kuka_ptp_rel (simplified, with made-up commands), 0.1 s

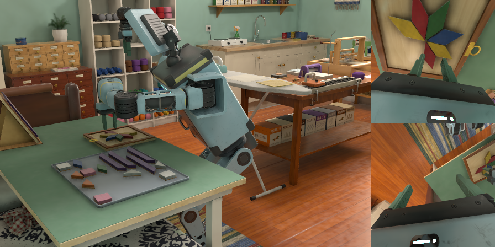R joints 52 128 17 108 140 -110 26, 293 -403 1196, 0 0 -100, 0 100 0, 110. L joints 119 6 -83 94 87 -96 16, 450 -50 882, 0 0 -100, 95 31 0, 41. Torso joints 338. Base. Camera 646 1889 1455, -28 -92 -28, -96 29 -1

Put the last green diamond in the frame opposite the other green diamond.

R: PTP_REL {A1 -0.02, A2 -0.10, A3 -0.09, A4 0.10, A5 -0.09, A6 0.07, A7 0.01}
L: PTP_REL {A1 0.40, A2 3.70, A3 0.65, A4 2.11, A5 0.82, A6 -0.52, A7 -2.84}
